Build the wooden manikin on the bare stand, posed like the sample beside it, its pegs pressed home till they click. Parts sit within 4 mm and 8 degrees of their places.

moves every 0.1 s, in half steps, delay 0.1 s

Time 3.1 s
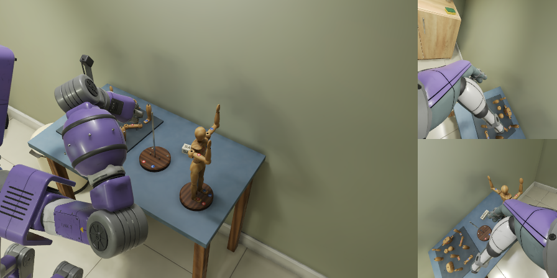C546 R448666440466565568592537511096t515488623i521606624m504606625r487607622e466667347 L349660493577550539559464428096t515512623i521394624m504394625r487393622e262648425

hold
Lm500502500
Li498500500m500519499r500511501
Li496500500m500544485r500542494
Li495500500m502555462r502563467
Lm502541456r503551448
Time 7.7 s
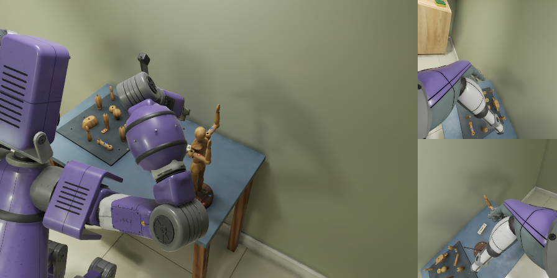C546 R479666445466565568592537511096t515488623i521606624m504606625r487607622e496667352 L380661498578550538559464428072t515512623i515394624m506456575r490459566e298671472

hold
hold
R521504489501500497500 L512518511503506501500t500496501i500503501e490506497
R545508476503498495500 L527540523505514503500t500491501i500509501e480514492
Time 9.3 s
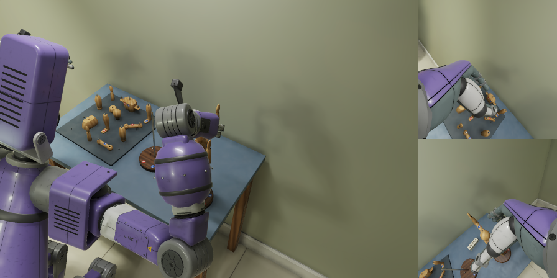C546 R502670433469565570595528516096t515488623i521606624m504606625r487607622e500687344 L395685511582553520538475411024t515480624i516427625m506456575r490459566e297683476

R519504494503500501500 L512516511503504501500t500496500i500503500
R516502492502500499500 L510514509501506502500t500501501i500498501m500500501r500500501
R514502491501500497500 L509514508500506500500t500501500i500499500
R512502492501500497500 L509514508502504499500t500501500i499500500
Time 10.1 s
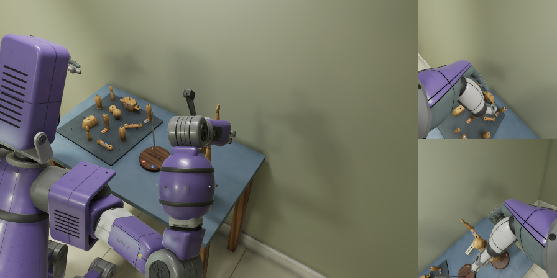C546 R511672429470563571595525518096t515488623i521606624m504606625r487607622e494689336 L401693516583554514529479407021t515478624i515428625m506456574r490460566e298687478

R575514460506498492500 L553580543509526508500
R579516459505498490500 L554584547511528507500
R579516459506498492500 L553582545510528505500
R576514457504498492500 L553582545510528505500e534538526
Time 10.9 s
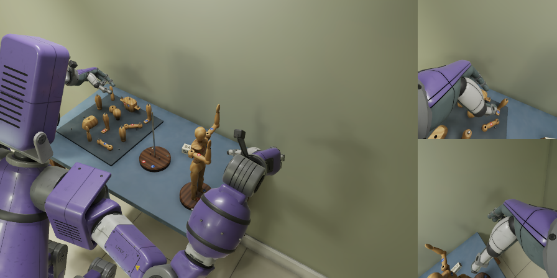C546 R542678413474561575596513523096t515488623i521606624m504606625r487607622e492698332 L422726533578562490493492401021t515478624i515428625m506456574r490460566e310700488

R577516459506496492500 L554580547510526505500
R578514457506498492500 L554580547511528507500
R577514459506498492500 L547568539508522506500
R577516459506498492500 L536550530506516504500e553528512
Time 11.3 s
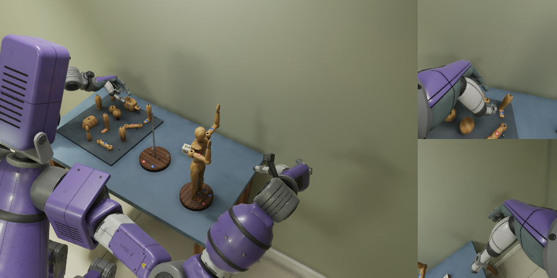C546 R559681404475559577596506526096t515488623i521606624m504606625r487607622e495700335 L433744542571567479473498404021t515478624i515428625m506456574r490460566e323702494

R568514464504498492500 L521530518505510503500
R556510471504500492500
R533506480 L501500502
R514502491
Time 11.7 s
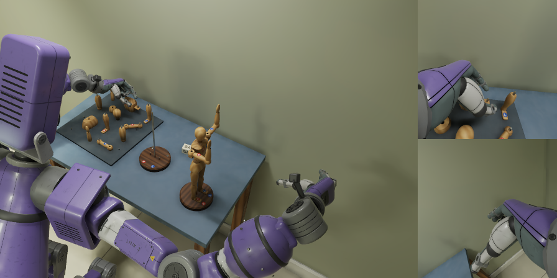C546 R573683397477557579596500528096t515488623i521606624m504606625r487607622e500700342 L436749545569568477468500405021t515478624i515428625m506456574r490460566e331707496

hold
hold
hold
Le500510500
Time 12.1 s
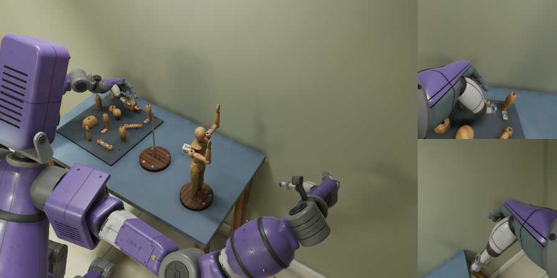C546 R573683397477557579596500527096t515488623i521606624m504606625r487607622e501700342 L436749546569568477468500405021t515478624i515428625m506456574r490460566e331707496

Le497528499
Le497540497
Le499540496
Le500540494
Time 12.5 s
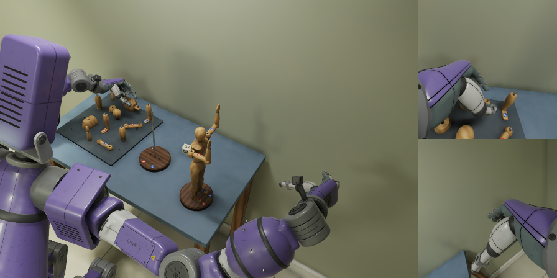C546 R573683397477557579596500527096t515488623i521606624m504606625r487607622e501700342 L436749546569568477468500405021t515478624i515428625m506456574r490460566e330713495

Le503534495
hold
hold
hold
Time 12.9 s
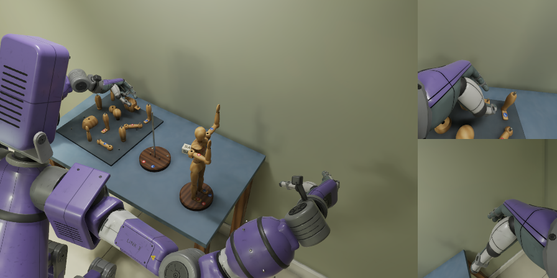C546 R573683397477557579596500527096t515488623i521606624m504606625r487607622e500700342 L436749546569568477468500405021t515478624i515428625m506456574r490460566e330718495

L515506495
L528512490e522482507
L527512491e520460510
L510504499e508466506
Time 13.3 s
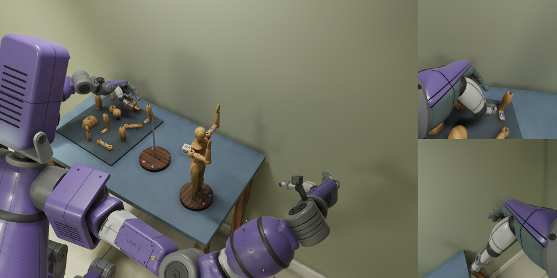C546 R573683397477557579596500527096t515488623i521606624m504606625r487607622e500700342 L440751544569568477468500405021t515478624i515428625m506456574r490460566e333716495

Le503486503
hold
hold
hold
hold
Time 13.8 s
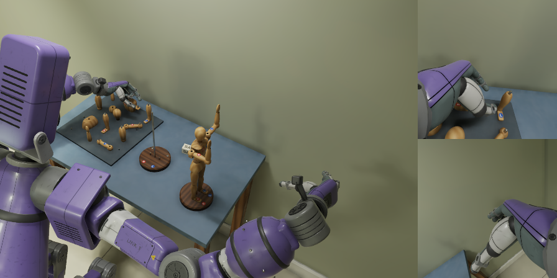C546 R573683397477557579596500527096t515488623i521606624m504606625r487607622e501700342 L441751544569568477468500405021t515478624i515428625m506456574r490460566e334712496

L498500501
L491496503
L482492504e487486498
L480490505e485480499
L483492506e487484498
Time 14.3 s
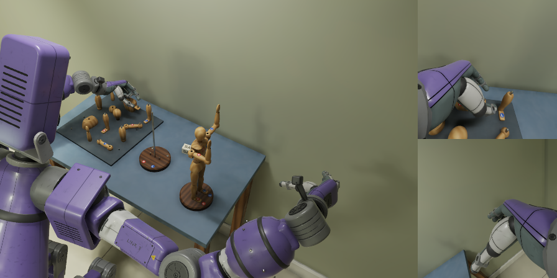C546 R573683397477557579596500527096t515488623i521606624m504606625r487607622e500699342 L438750545569568477468500405021t515478624i515428625m506456574r490460566e331709496

L489498504498500501500
hold
hold
hold
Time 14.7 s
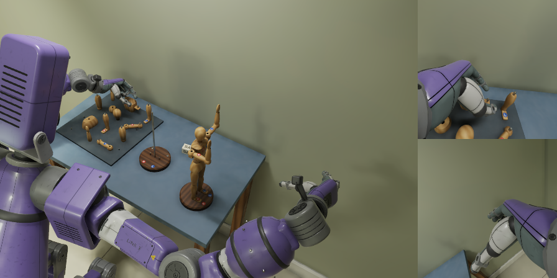C546 R573683397477557579596500527096t515488623i521606624m504606625r487607622e500700342 L436749545569568476468500405021t515478624i515428625m506456574r490460566e330709496

L515506495e511492502
L528512490e523496505
L527510491e520522502
L512504498e506528498
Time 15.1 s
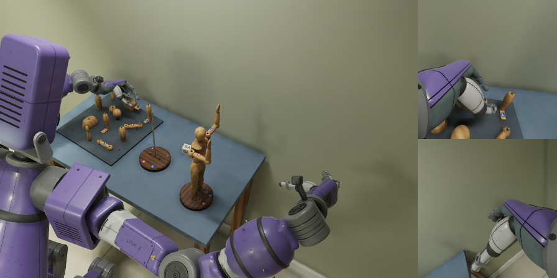C546 R573683397477557579596500527096t515488623i521606624m504606625r487607622e501700342 L440751544569568476468500405021t515478624i515428625m506456574r490460566e334710496

hold
hold
hold
hold
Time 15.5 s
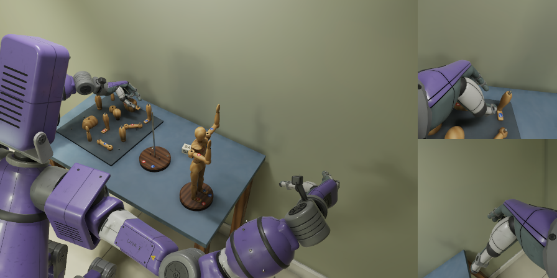C546 R573683397477557579596500527096t515488623i521606624m504606625r487607622e500700342 L441751544569568476468500405021t515478624i515428625m506456574r490460566e334712496

L498500501
L490496501
L482492504e487488500
L479490507e485482499
L481492506e487484498
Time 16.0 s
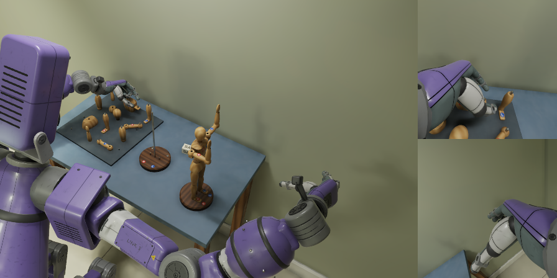C546 R573683397477557579596500527096t515488623i521606624m504606625r487607622e501700342 L438750545569568476468500405021t515478624i515428625m506456574r490460566e332710496

hold
hold
L500502500500500500500
hold
L502500499
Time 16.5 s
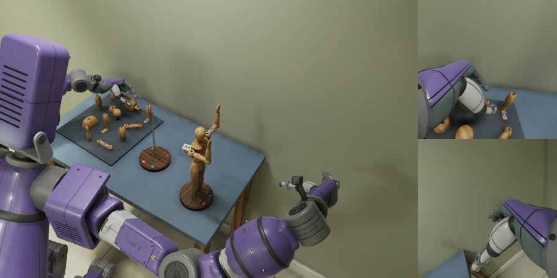C546 R573683397477557579596500527096t515488623i521606624m504606625r487607622e500700342 L436749545569568477468500405021t515478624i515428625m506456574r490460566e331708496

L515506495e511492502
L528512490e522498503
L527510491e516540499
L512506498e505550496
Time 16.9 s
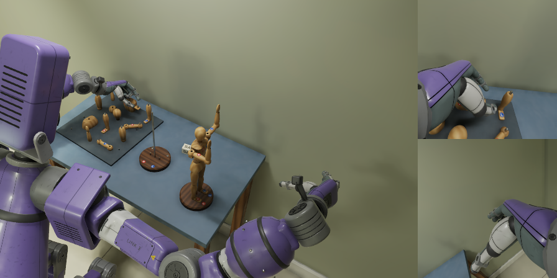C546 R573683397477557579596500527096t515488623i521606624m504606625r487607622e500700342 L440750544569568476468500405021t515478624i515428625m506456574r490460566e333708496

Le499528496
hold
hold
hold
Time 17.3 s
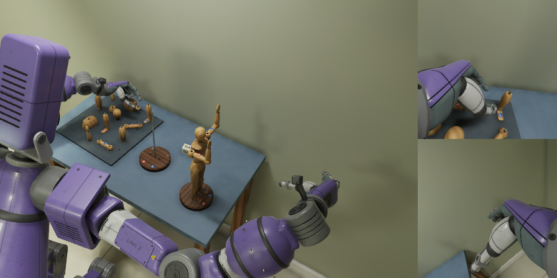C546 R573683397477557579596500527096t515488623i521606624m504606625r487607622e500699342 L441751544569568477468500405021t515478624i515428625m506456574r490460566e334715496

hold
L498498501
L490494501
L482492504e485486499
L479492507e483482499
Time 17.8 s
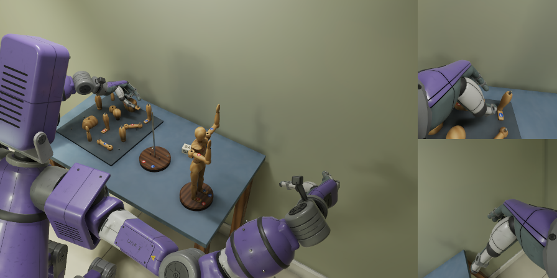C546 R573683397477557579596500527096t515488623i521606624m504606625r487607622e500700342 L439750544569568477468500405021t515478624i515428625m506456574r490460566e332713496

L481492506e485482499
L488494502
hold
L500500500
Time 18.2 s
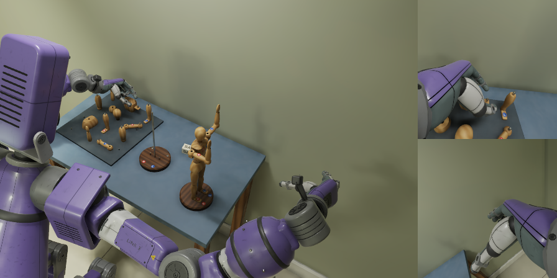C546 R573683397477557579596500527096t515488623i521606624m504606625r487607622e500699342 L436749545569568477468500405021t515478624i515428625m506456574r490460566e330711495

hold
L502500499
L516506497e511492502
L527512493e523490505
L525512494e520512502
Le508520499
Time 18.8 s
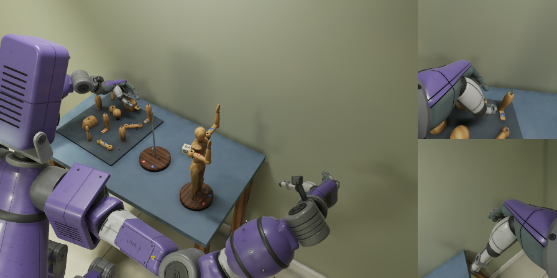C546 R573683397477557579596500527096t515488623i521606624m504606625r487607622e500700342 L439750544569568476468500405021t515478624i515428625m506456574r490460566e333710496

L502502499
hold
hold
hold
